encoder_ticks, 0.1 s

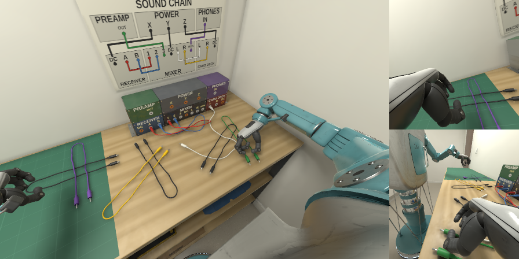R joints 21 62 -14 78 111 -101 -55, 329 -402 30, -56 24 -79, 40 91 0, 12, tips 17 28 106, 17 66 108, 6 43 74. L joints 30 54 -31 130 17 -69 78, 525 242 119, 38 -28 -88, -90 -32 -29, 12, tips 17 -28 107, 17 -66 108, 6 -44 74. Torso joints 275. Base. Head -31 45. Camera 151 -42 512, 61 -36 -71, -52 -86 0
2288,2756,1889,2935,3315,896,1424,12,17,28,106,17,66,108,6,43,74,2395,2659,1693,3528,2236,1268,2934,12,17,-28,107,17,-66,108,6,-44,74,275,0,0,2048,1695,2560

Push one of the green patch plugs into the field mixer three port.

2269,2758,1872,2945,3318,918,1402,12,17,28,107,17,66,108,6,43,74,2395,2659,1693,3527,2236,1267,2934,12,17,-28,107,17,-66,108,6,-44,74,274,0,0,2048,1697,2560
